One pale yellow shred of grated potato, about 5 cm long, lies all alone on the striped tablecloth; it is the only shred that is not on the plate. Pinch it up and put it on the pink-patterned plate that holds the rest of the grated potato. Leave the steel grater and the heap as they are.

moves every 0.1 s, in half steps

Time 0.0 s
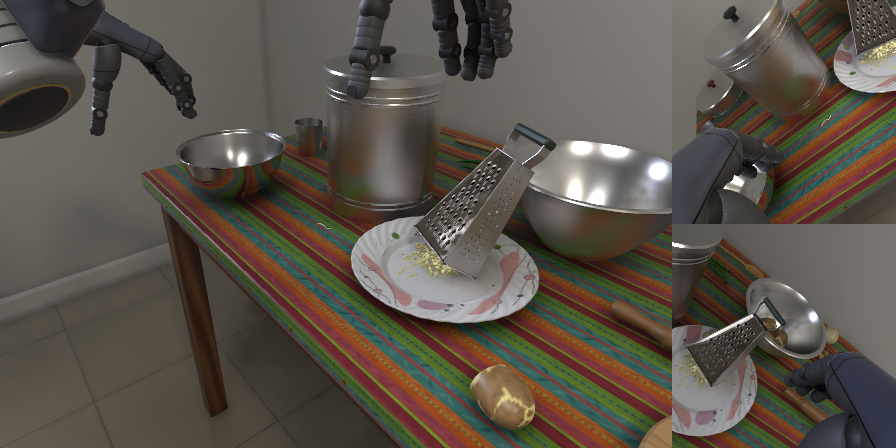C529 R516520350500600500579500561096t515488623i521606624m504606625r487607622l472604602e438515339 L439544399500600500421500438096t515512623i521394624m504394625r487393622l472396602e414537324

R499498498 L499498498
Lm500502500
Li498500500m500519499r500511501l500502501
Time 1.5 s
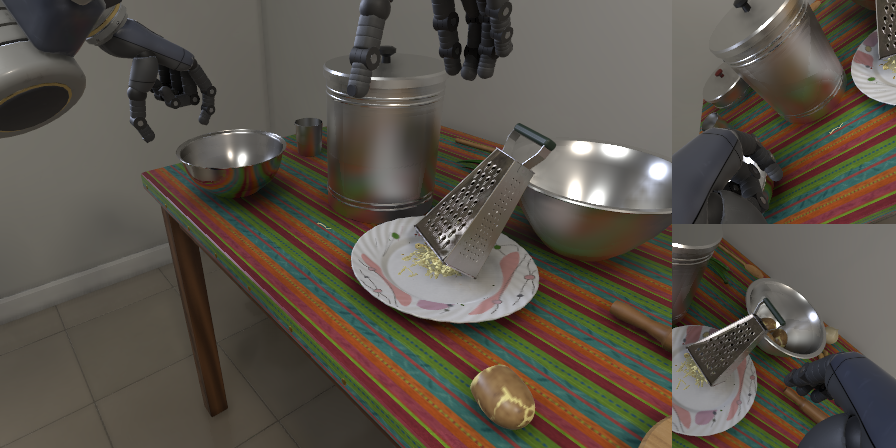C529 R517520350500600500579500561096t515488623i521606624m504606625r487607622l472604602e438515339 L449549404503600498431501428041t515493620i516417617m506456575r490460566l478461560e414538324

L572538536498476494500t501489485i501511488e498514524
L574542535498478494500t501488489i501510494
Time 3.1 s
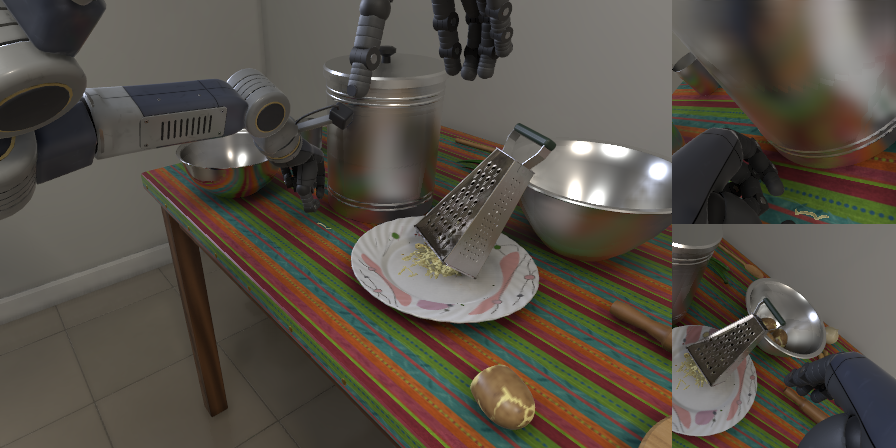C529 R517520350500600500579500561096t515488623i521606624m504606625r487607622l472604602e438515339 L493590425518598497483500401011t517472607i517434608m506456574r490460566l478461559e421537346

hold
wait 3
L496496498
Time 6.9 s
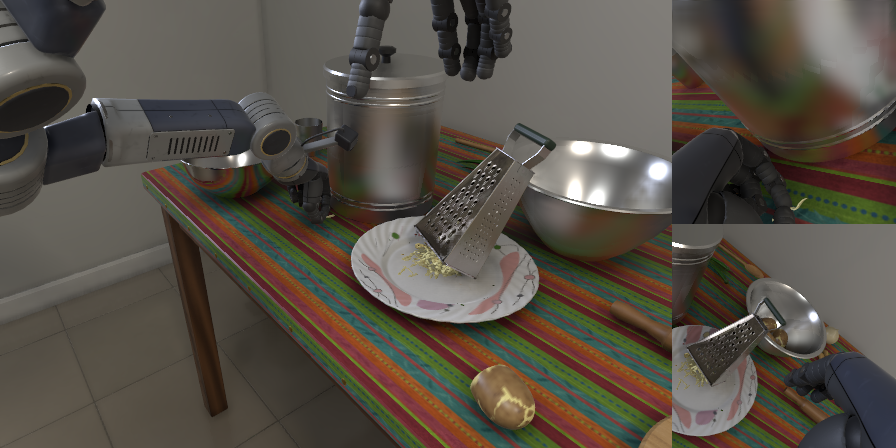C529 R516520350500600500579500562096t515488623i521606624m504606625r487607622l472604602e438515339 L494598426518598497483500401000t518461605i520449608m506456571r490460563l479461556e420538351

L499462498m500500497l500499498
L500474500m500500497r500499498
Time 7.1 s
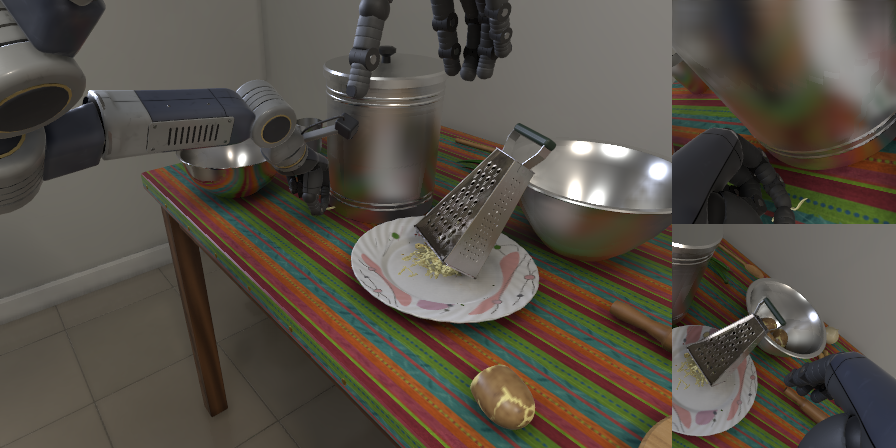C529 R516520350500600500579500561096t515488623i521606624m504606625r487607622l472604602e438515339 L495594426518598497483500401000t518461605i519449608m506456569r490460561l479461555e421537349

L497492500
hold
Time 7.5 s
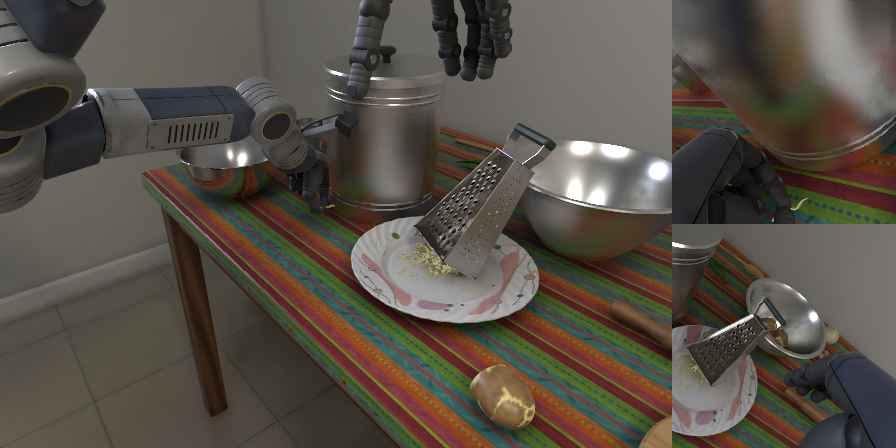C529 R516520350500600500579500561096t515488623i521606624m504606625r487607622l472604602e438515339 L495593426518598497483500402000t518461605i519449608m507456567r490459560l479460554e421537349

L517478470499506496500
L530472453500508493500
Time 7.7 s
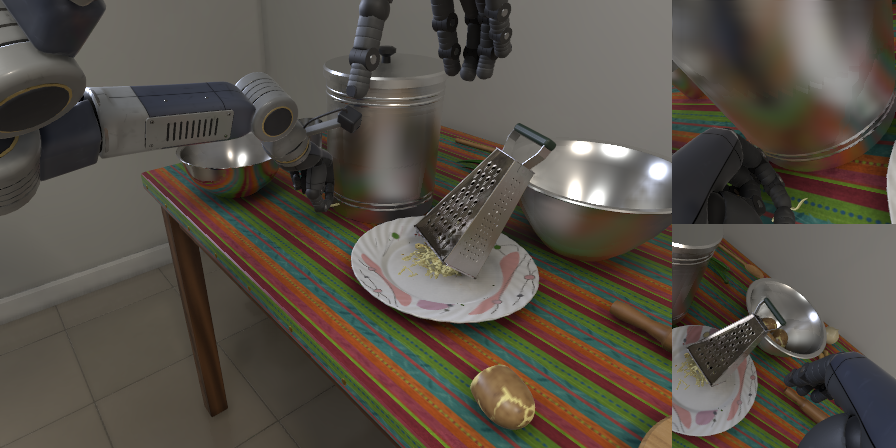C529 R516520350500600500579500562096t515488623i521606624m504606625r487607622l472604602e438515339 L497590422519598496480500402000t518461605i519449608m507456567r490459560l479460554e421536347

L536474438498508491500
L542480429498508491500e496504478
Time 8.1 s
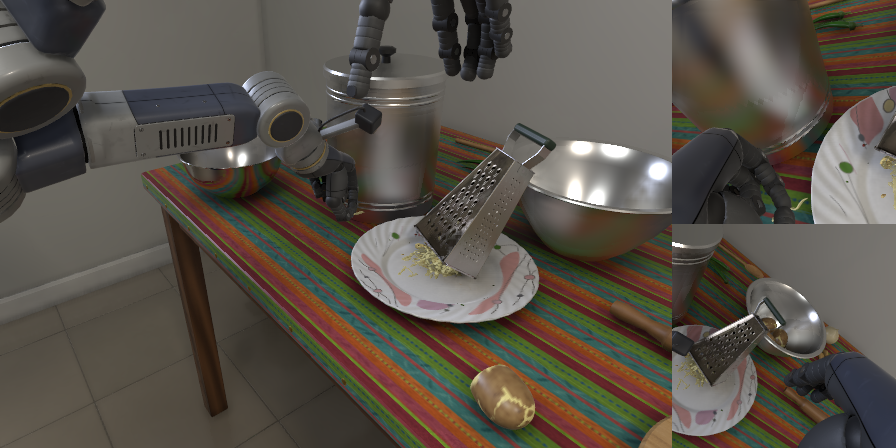C529 R516520350500600500579500561096t515488623i521606624m504606625r487607622l472604602e438515339 L506587408525597494475500403000t518461605i519449608m507456567r490459560l479460554e420537342

L549500421497508490500e492510503
L548512424497510492500e494510512
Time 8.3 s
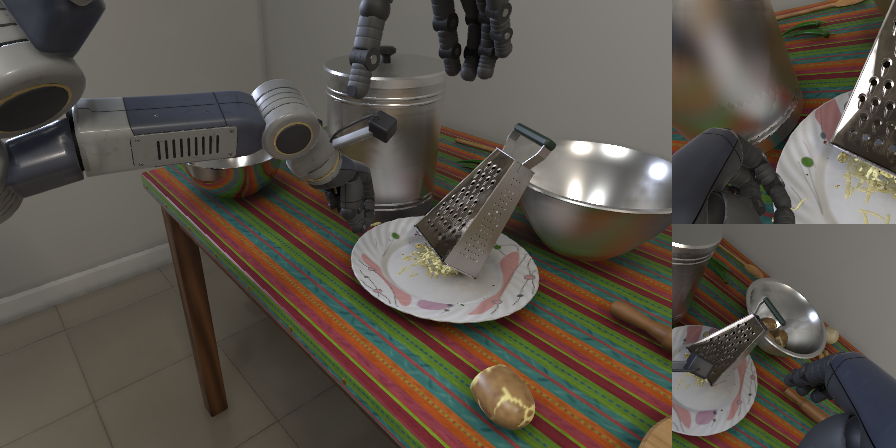C529 R516520350500600500579500562096t515488623i521606624m504606625r487607622l472604602e438515339 L512587399528596492472500404000t518461605i519449608m507456567r490459560l479460554e419538341

L547522430497510492500e500504517
L544530442497508490500e506498518
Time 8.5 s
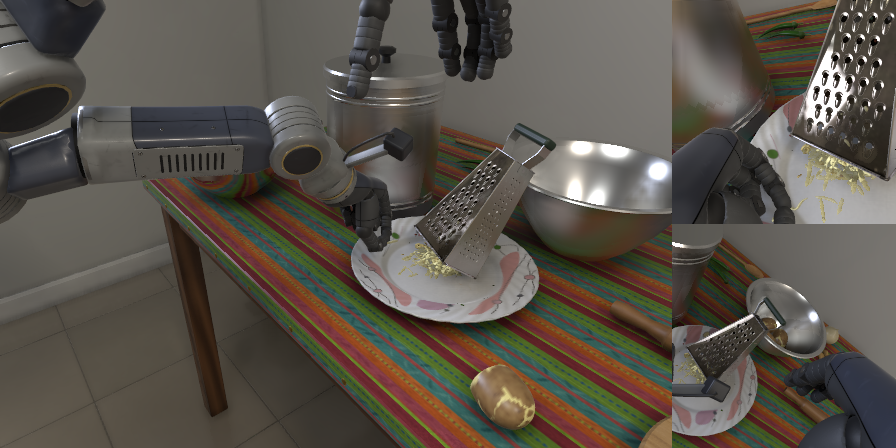C529 R516520350500600500579500561096t515488623i521606624m504606625r487607622l472604602e438515339 L519590390531595490467500405000t518461605i519449608m507456567r490459560l479460554e419539343

L538534457497508490500t500500501m500500501r499499501
L527534472498508491500
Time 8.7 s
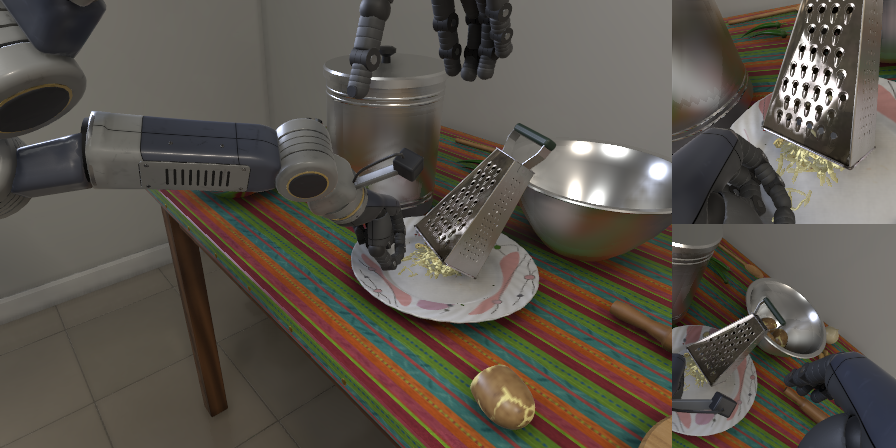C529 R517520350500600500579500561096t515488623i521606624m504606625r487607622l472604602e438515339 L523594386534593488465501406000t518462606i519449608m507456568r490459560l479460554e420538344

L516530485500506493500
L509522496
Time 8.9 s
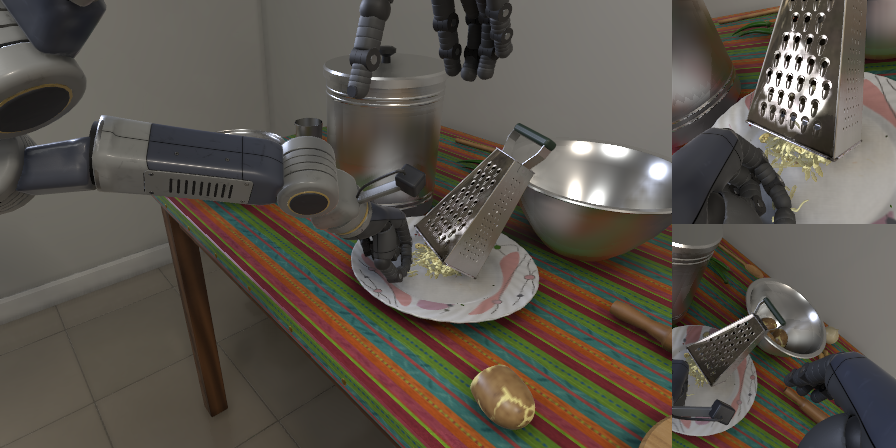C529 R517520350500600500579500561096t515488623i521606624m504606625r487607622l472604602e438515339 L524597385535593487463501407000t518462606i519449608m507456568r490459561l479460554e420538346

L504512499
L500506500
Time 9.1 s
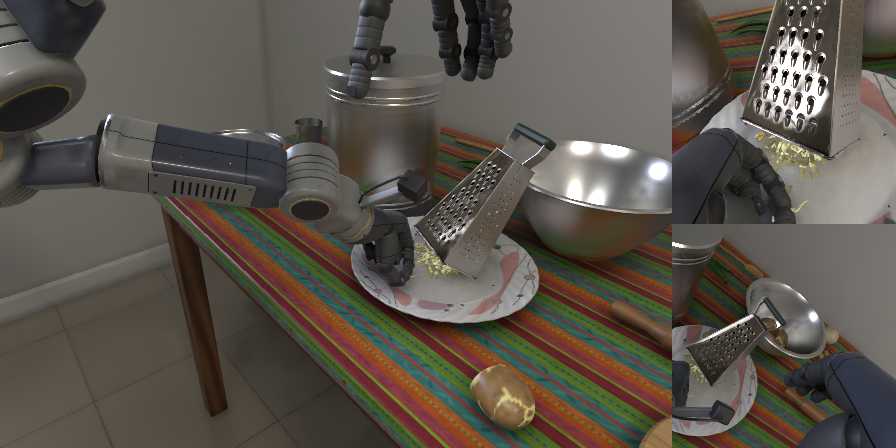C529 R516520350500600500579500561096t515488623i521606624m504606625r487607622l472604602e438515339 L525599385536593487463501407000t518462606i519449608m507456568r490458561l479460554e421537348

hold
hold
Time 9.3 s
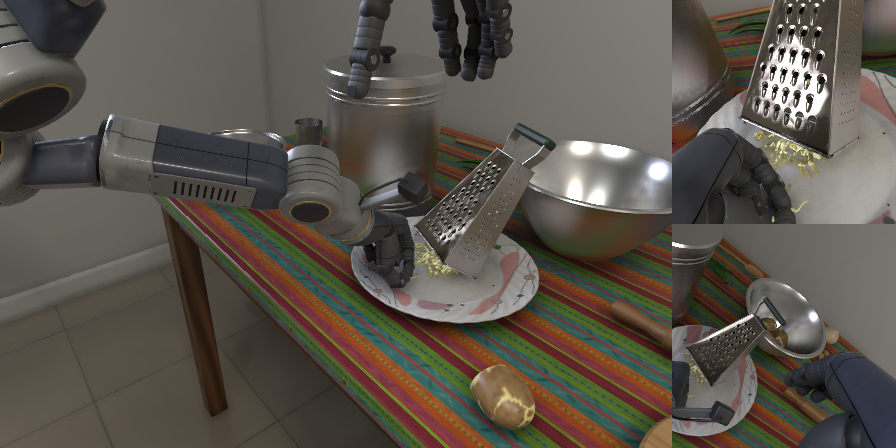C529 R516520350500600500579500561096t515488623i521606624m504606625r487607622l472604602e438515339 L525599385536593487463501407000t518462606i519449608m507456568r490458561l479460554e421536348

hold
Li500502499
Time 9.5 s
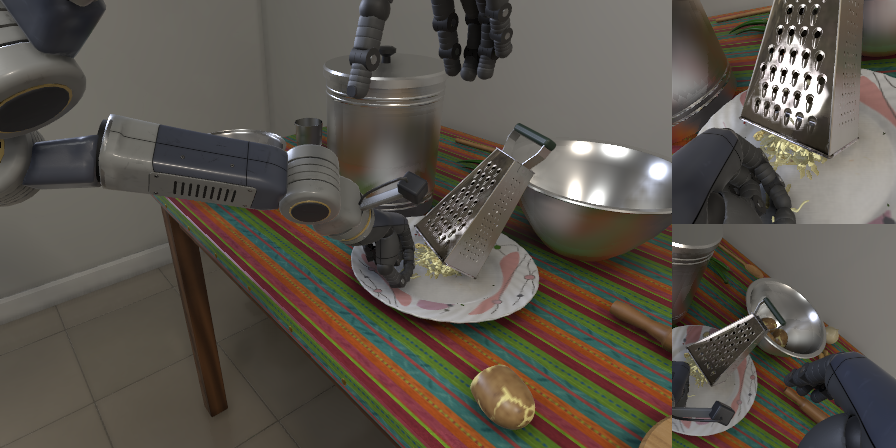C529 R516520350500600500579500561096t515488623i521606624m504606625r487607622l472604602e438515339 L525599384536593487463501407000t518462606i519449608m507456568r490458561l479460554e421536348

Li500500499
Lt500502500i500498500
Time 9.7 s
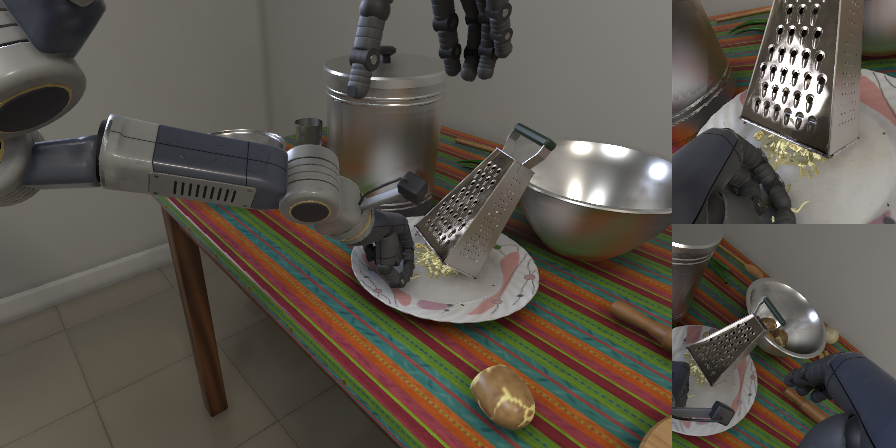C529 R516520350500600500579500561096t515488623i521606624m504606625r487607622l472604602e438515339 L525599384536593487463501407000t518462606i519448608m507456568r490458561l479460554e421536348

Lt500503500i500497500
Lt500505500i499495500
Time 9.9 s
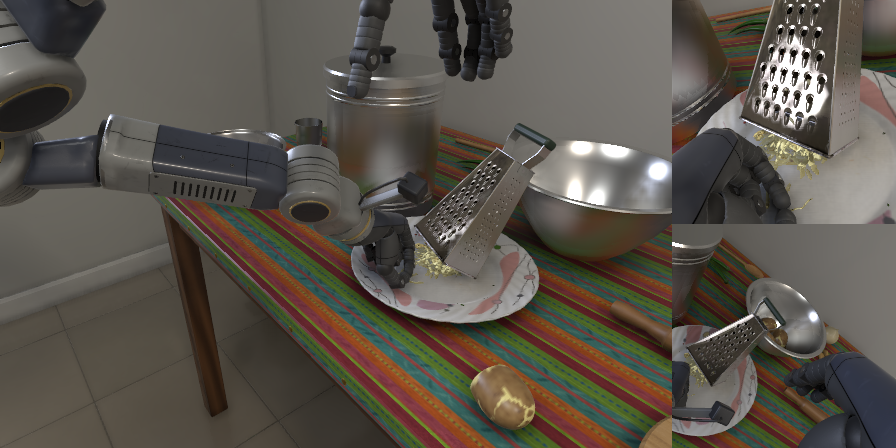C529 R516520350500600500579500561096t515488623i521606624m504606625r487607622l472604602e438515339 L525599384536593487463501407000t518463606i519447608m507456568r490458561l479460554e421536348

Lt500504500i499492500m500500502r500500502l500500502
Lt500502500m500501503
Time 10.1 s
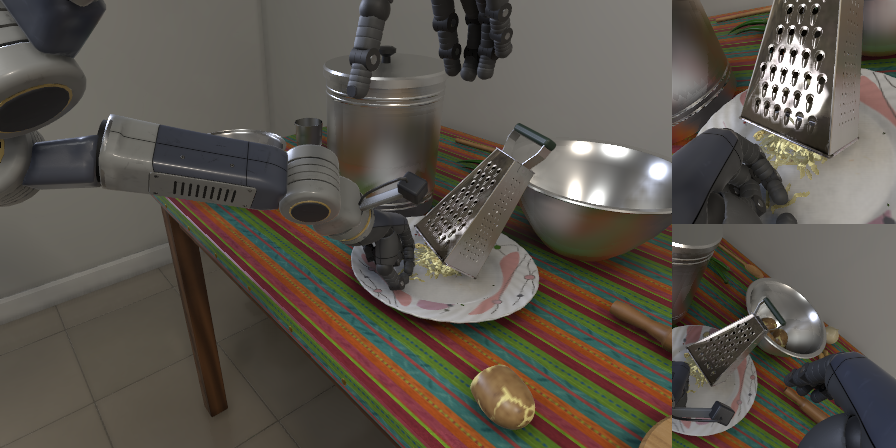C529 R516520350500600500579500561096t515488623i521606624m504606625r487607622l472604602e438515339 L525599384536593487463501407003t518467606i518442608m507456569r490459562l478460556e421536348

Lm500500505r500500502
L494490499m500501503r500500502l500500502
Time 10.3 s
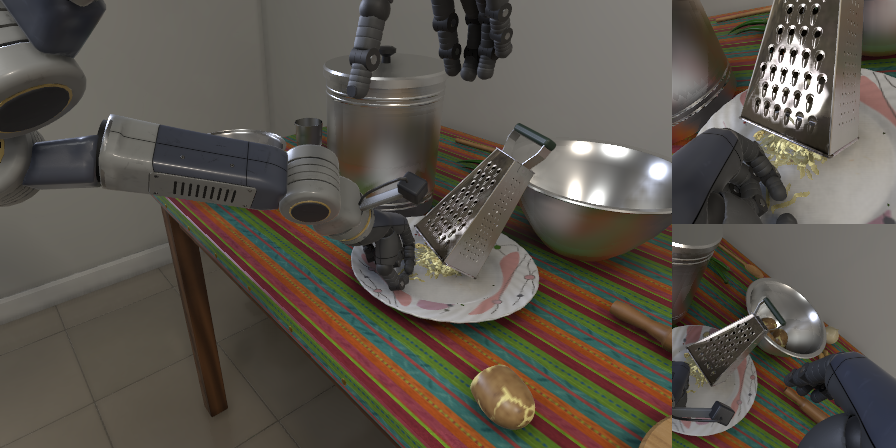C529 R516520350500600500579500561096t515488623i521606624m504606625r487607622l472604602e438515339 L525599385536593487463501407003t518467606i518439608m507457572r490459563l478460556e421536348

L490478497m500500502r500500502
L481464494m500500501l500500502
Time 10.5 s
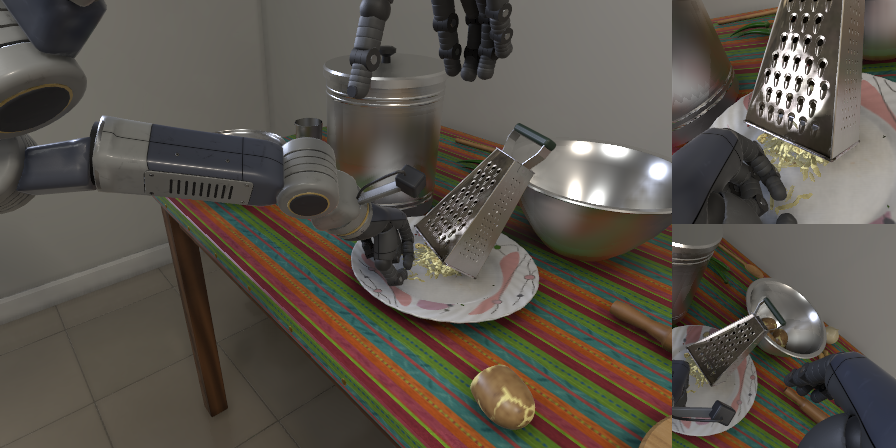C529 R517520350500600500579500561096t515488623i521606624m504606625r487607622l472604602e438515339 L524596384536593487463501407003t518467606i518439608m507457573r490459564l478460558e420538346

L470448493r500501501
L470452493r500501501
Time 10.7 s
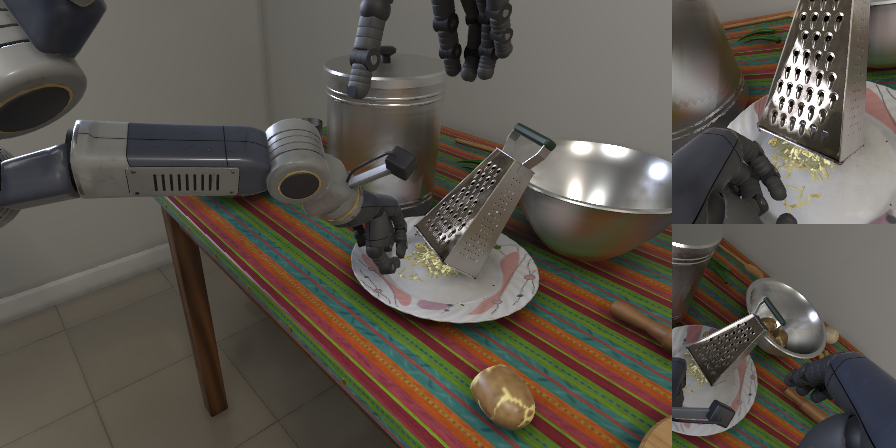C529 R516520350500600500579500562096t515488623i521606624m504606625r487607622l472604602e438515339 L521590383536592487463502407004t518467606i518439608m507457574r490459565l478460559e417540342

L482476496l501501501e487514500
Le494510522
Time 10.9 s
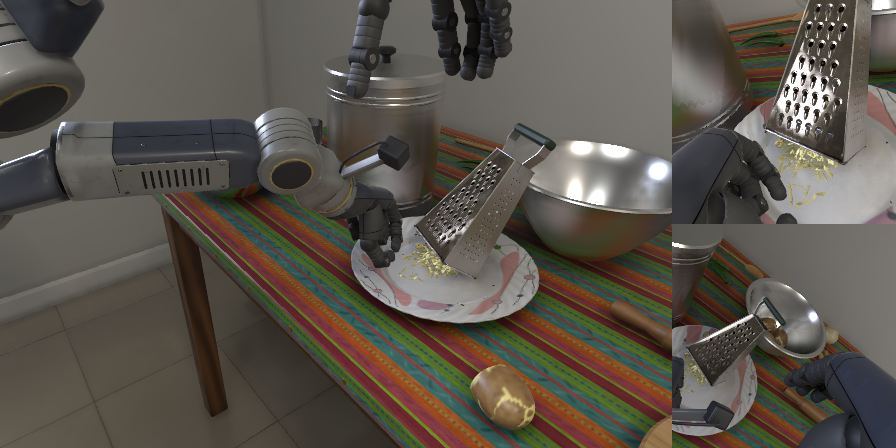C529 R516520350500600500579500561096t515488623i521606624m504606625r487607622l472604602e438515339 L520589383536593487463502407004t518467606i518439608m507457574r490460565l478461559e415542341

Lr500500501e498508527
Le496508525
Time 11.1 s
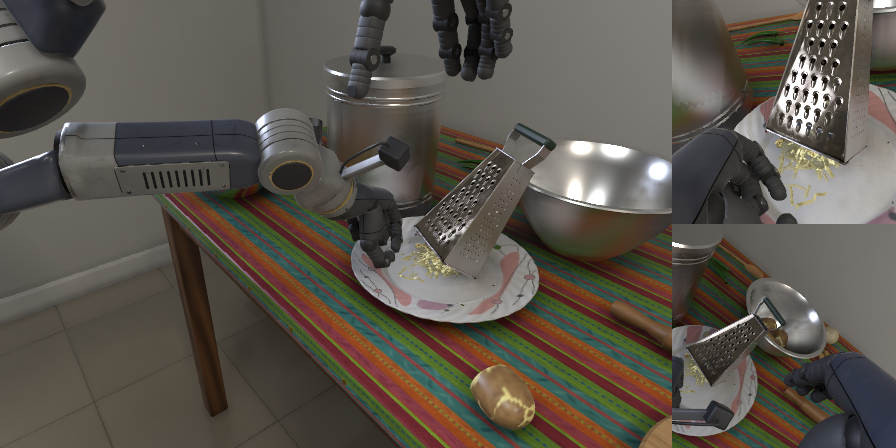C529 R517520350500600500579500562096t515488623i521606624m504606625r487607622l472604602e438515339 L520589383536593487463501407004t518467606i518439608m507457574r490460566l479461560e415543344

L486486498t499507500i499493499e487516520
L460458490t499508500i499491500e468530501
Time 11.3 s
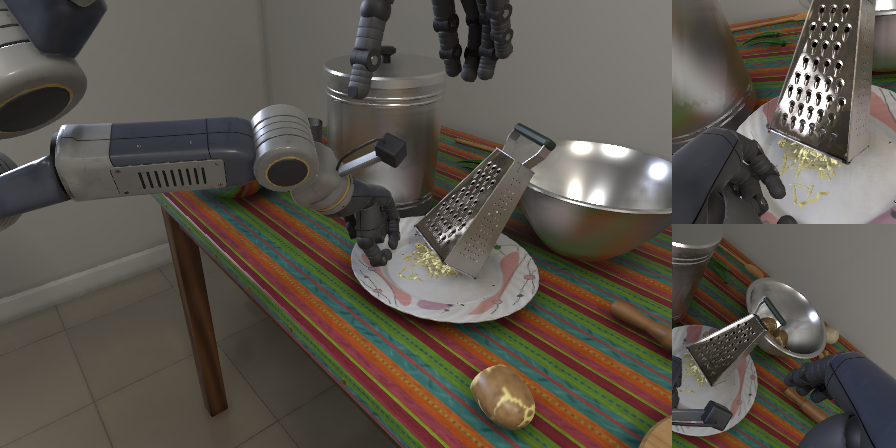C529 R517520350500600500579500561096t515488623i521606624m504606625r487607622l472604602e438515339 L518587383536593487463501407009t517470606i518436608m507457574r490460566l479461560e413545346

L440438483t499507500i499493500e458536487
L436438481
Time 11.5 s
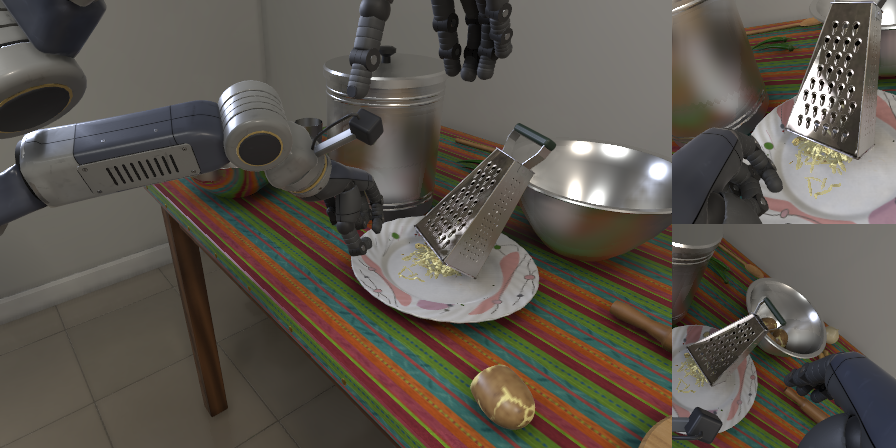C529 R516520350500600500579500562096t515488623i521606624m504606625r487607622l472604602e438515339 L511580381536592487463502407015t517475606i517431608m507457574r490460566l479461560e408550344

L441450484
L454464489
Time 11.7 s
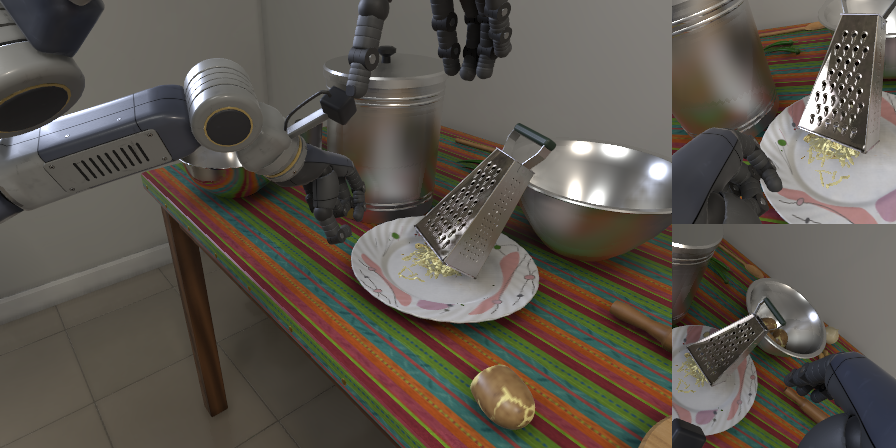C529 R516520350500600500579500562096t515488623i521606624m504606625r487607622l472604602e438515339 L506576379536592487463502407016t517475606i517431608m507457574r490460566l479461560e404553343

L468478494
L485490496
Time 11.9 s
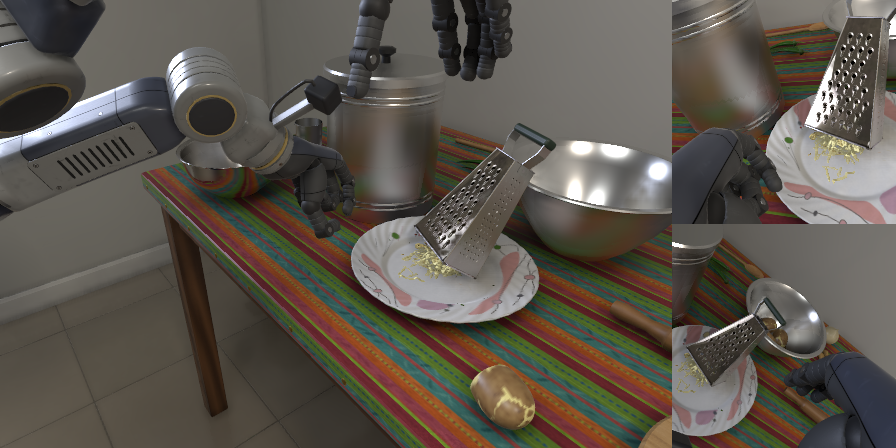C529 R516520350500600500579500562096t515488623i521606624m504606625r487607622l472604602e438515339 L502573379536592487463502407016t517475606i517431608m507457574r490460566l479461560e402554342

hold
hold
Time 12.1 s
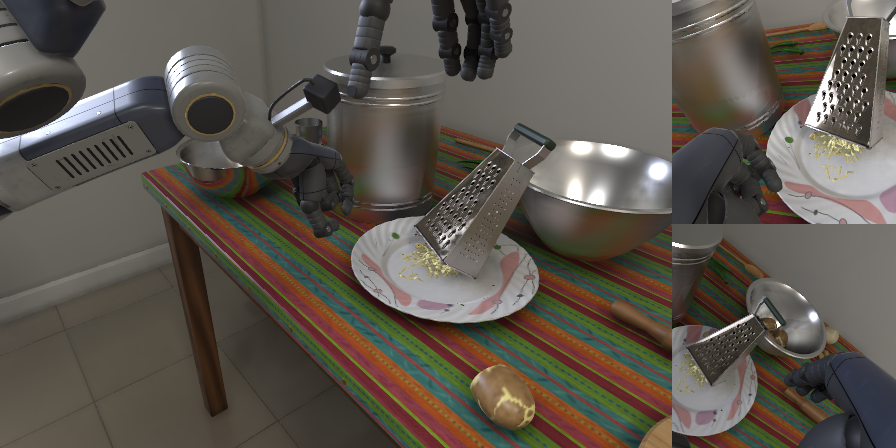C529 R516520350500600500579500562096t515488623i521606624m504606625r487607622l472604602e438515339 L502573379536593487463501407016t517475606i517431608m507457574r490460566l479461560e402554342

hold
hold
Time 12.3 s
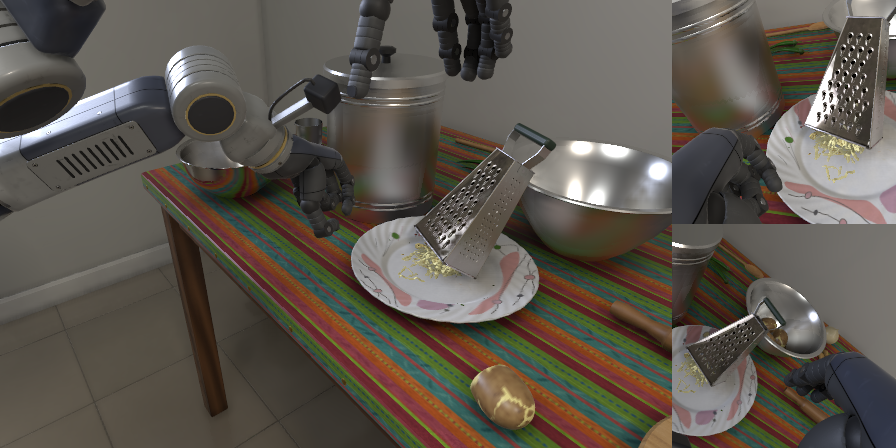C529 R516520350500600500579500561096t515488623i521606624m504606625r487607622l472604602e438515339 L502573379536593487463501407016t517475606i517431608m507457574r490460566l479461560e402554342

L497498500
hold
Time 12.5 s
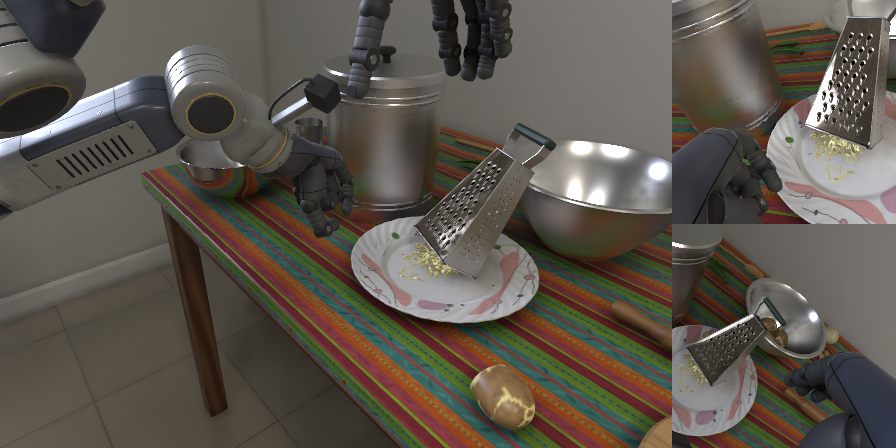C529 R516520350500600500579500562096t515488623i521606624m504606625r487607622l472604602e438515339 L502573379536593487463501407016t517475606i517431608m507457574r490460566l479461560e402554342

hold
hold
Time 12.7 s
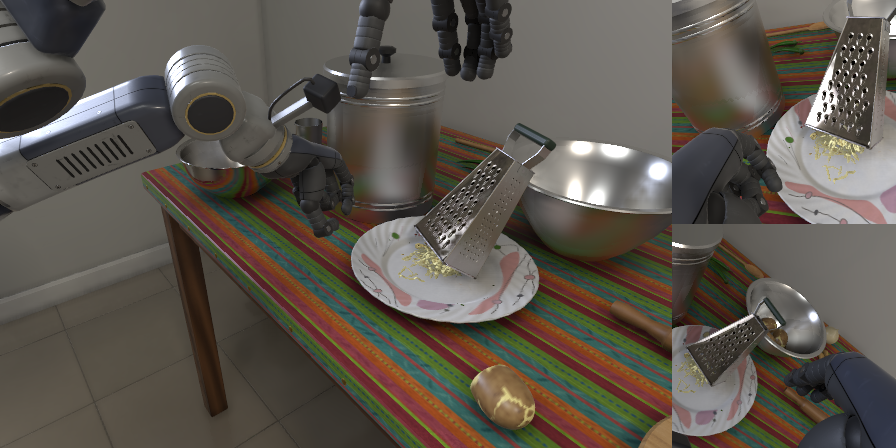C529 R516520350500600500579500561096t515488623i521606624m504606625r487607622l472604602e438515339 L502573379536593487463501407016t517475606i517431608m507457574r490460566l479461560e402554342

done
